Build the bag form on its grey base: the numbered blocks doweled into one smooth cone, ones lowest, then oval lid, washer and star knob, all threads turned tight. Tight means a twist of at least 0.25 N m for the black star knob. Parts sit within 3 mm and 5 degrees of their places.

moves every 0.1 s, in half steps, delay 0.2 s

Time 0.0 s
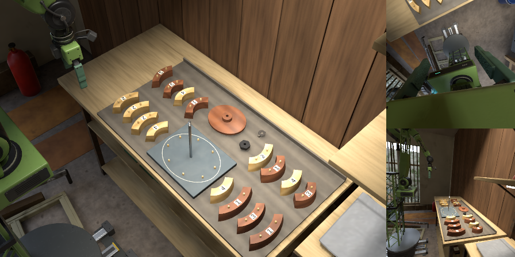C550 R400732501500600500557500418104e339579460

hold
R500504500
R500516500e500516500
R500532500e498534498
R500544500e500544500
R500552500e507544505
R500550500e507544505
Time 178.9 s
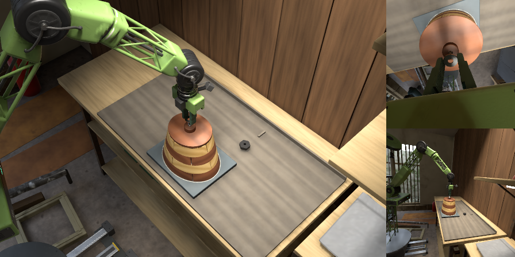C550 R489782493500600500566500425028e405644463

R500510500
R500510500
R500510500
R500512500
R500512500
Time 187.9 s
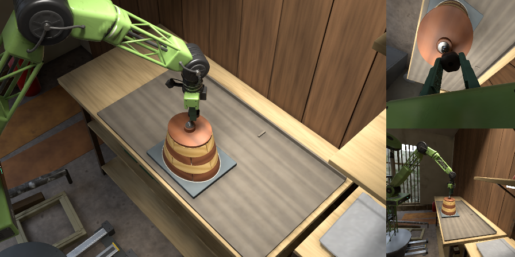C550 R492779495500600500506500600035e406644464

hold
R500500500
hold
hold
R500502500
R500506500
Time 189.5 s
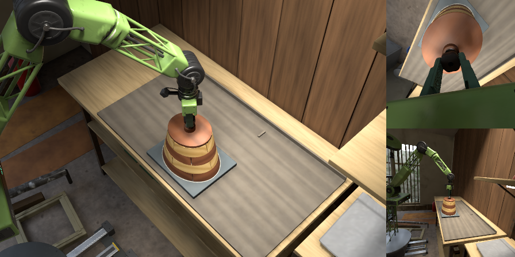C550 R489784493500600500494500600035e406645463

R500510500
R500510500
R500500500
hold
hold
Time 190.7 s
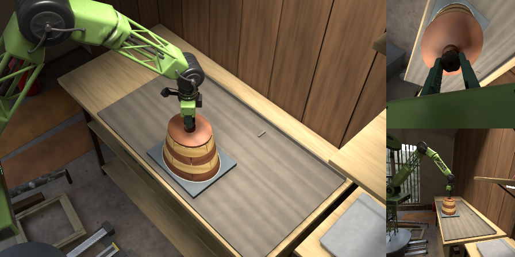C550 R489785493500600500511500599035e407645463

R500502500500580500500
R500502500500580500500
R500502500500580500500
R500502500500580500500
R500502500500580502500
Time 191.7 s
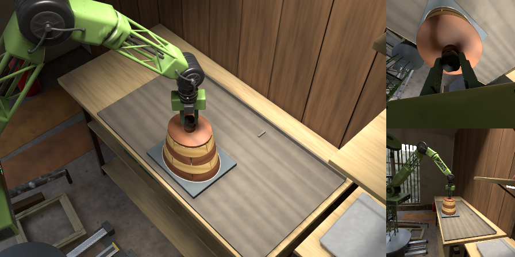C550 R489785493500600500600500495035e407645464

R498502500500580500500
R498502500500580500500
R498502500500580502500
R498502500500582500500
R498502500500582500500
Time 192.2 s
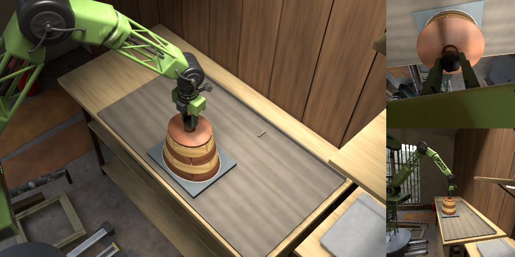C550 R489785493500600500570500428035e407645464

R498502500500580502500
R498502500500580500500
R498502500500580500500
R498502500500580500500
R498502500500580500500
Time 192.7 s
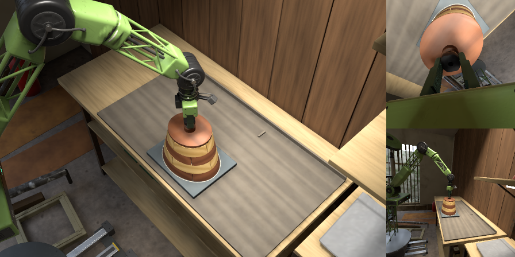C550 R489785493500600500502500400035e407646464

R498502502500580500500
R498502502500582500500
R498502502502582500500
R498502502500582500500
R500502502500582500500
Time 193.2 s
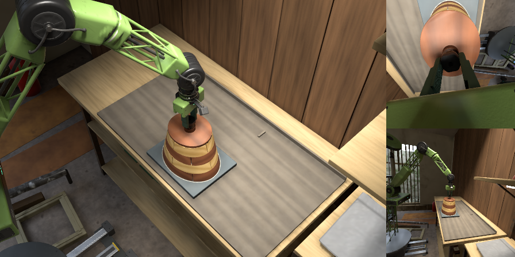C550 R489785493500600500432500426035e407646464

R500502502500582500500
R500502502500582500500
R500502502500582500500
R500502502500580500500
R500502502500580500500
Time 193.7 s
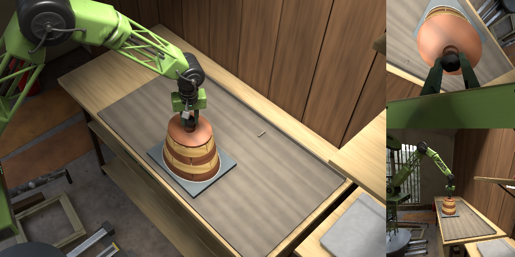C550 R489785493500600500400500494035e408646464

R500502502500580500500
R500502502500580500500
R500502502500580500500
R500502502500568500500
R500502502500538500500
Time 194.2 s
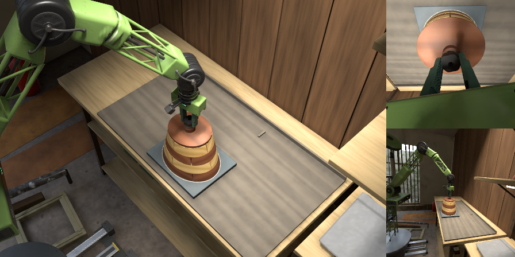C550 R489785493500600500423500563035e407646463

hold
hold
R500500500500500500500
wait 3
R500500500500500500516
hold
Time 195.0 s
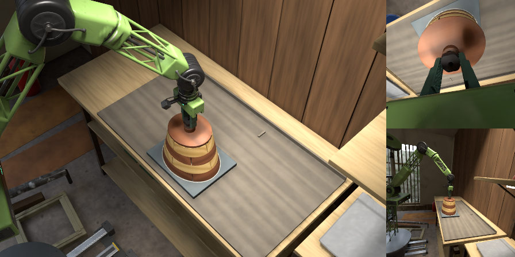C550 R489785493500600500441500580035e407646463

hold
hold
hold
R500500500500478500500
R500502502500444500500
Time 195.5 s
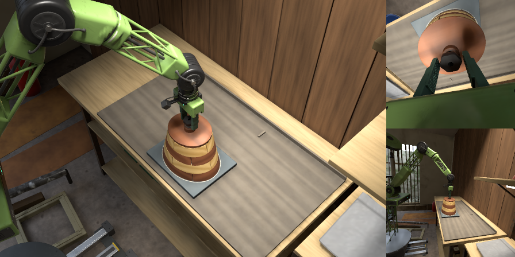C550 R489785493500600500441500580051e407645463

R502502502500424500500
R502502500500418500500
R500500500500418500500
R498500500500418500500
R500500500500416500500
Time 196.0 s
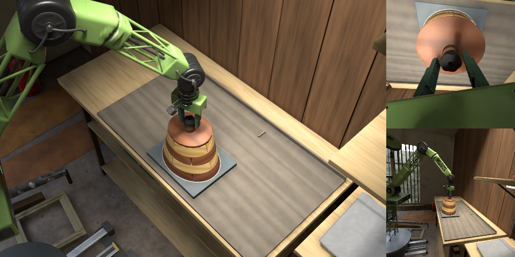C550 R489786493500600500409500542051e408646464

R500500500500416500500
R500500500500418500500
R500500500500418500500
R500500500500418500500
R500500500502418500500
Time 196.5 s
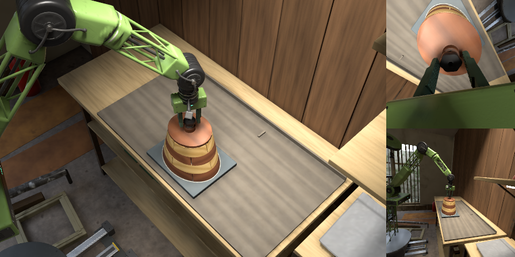C550 R489786493500600500406500466051e408646464

R500500500502418500500
R500500500500418500500
R500500500500418500500
R500500500500418500500
R500500498500418500500
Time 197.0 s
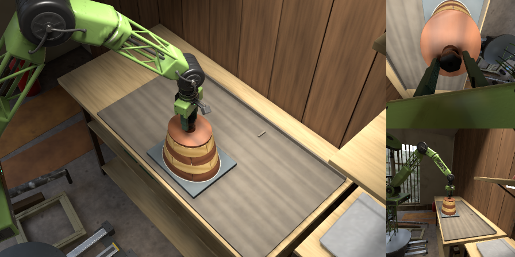C550 R489786493500600500456500410051e408646464

R500500500500416500500
R500500500500416500500
R500500500500418500500
R500500502500418500500
R502500500500418500500
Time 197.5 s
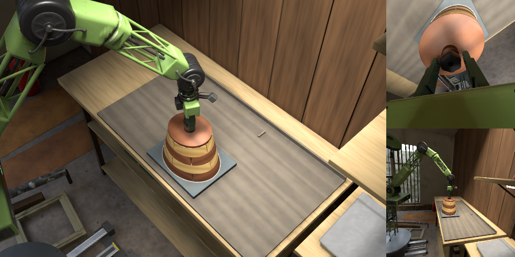C550 R489786493500600500532500405051e408646464

R500500500500418500500
R500500500500418500500
R500500500500418500500
R500500500500418500500
R500500500500418500500
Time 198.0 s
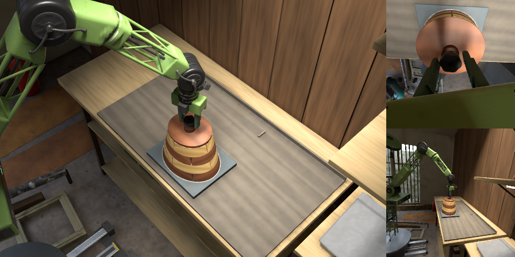C550 R489786493500600500589500454051e408646464

R500500500500416500500
R500500500502416500500
R500500500502418500500
R500500500500418500500
R500500500500418498500
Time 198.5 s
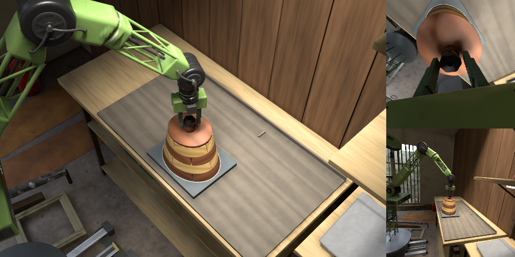C550 R489786493499600500595500530051e408646464

R500500500500418500500
R500500500500420500500
R502502500500446500500
R500500500500478500500
hold
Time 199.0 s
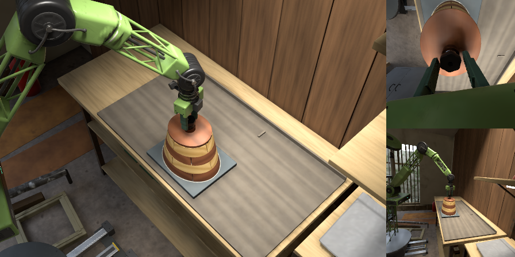C550 R489786493500600500548500588051e408646464

hold
R500500500500500500473
hold
hold
hold
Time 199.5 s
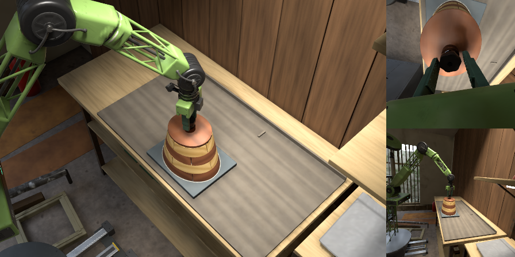C550 R489786493500600500539500592050e408646464

hold
hold
R500498502500504500500
R500498502500528500500
R500498502500560498500
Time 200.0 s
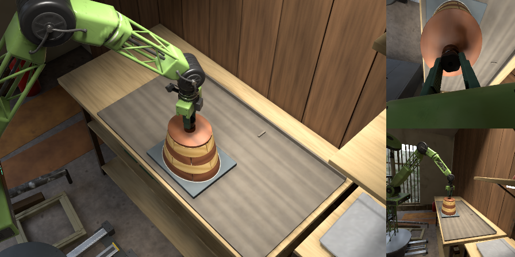C550 R489786493500600500539500592035e408646464

R500498502500580498500
R500498502500584500500
R500498502500584500500
R500498502500584500500
R500498502500584500500
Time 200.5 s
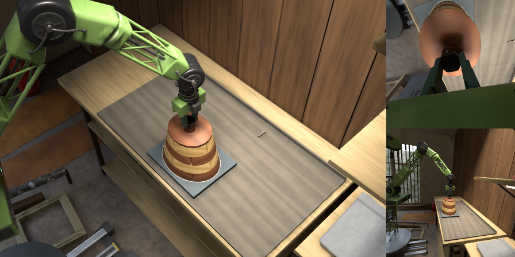C550 R489786493500600500580500560035e408646464

R500498502500584500500
R500498502500584500500
R500498502500584500500
R500498502500584500500
R500498502500584500500
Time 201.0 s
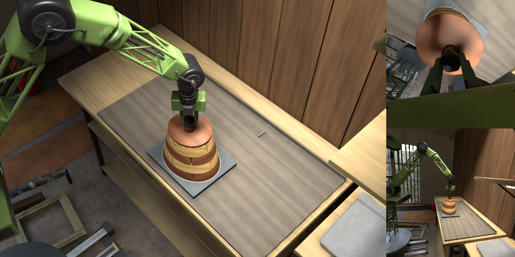C550 R489786493500600500599500487035e408646464

R500498502500584500500
R500498502500584500500
R500498502500584500500
R500498502500584500500
R500498502500586500500
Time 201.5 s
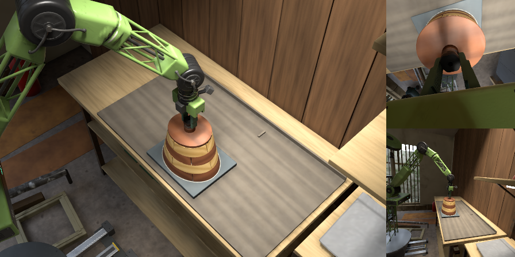C550 R489786493500600500562500421035e407646464

R502498502500586500500
R502498500500584500500
R502498500500582500500
R500500500500584500500
R500500500500584500500
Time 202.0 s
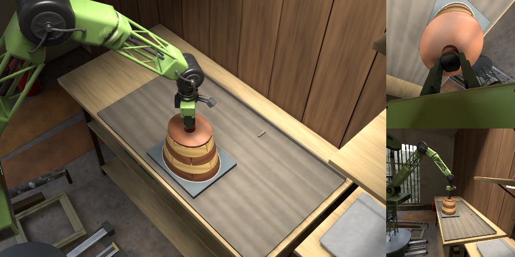C550 R489786493500600500481500402035e407646464

R500498500500582500500
R500498500500582500500
R500500500500584500500
R500500500500584500500
R500500500500582500500
